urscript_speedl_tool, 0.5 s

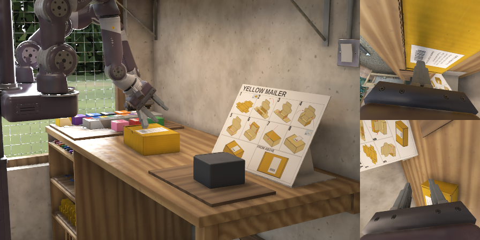R -74 295 1806, 65 70 29, -64 71 -29, 45. L -137 364 1960, 27 82 -51, 90 -3 43, 0. Base. Camera 1316, 0 17 98, 100 0 0

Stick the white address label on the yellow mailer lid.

speedl(in_tool([0.000, 0.000, 0.001, 0.00, 0.00, 0.00]), a=5) # right
rq_move(132) # right
speedl(in_tool([0.013, -0.005, 0.016, 0.00, 0.00, 0.00]), a=5) # left
rq_move(254) # left
set_base([0.000, 0.000, 0.000])
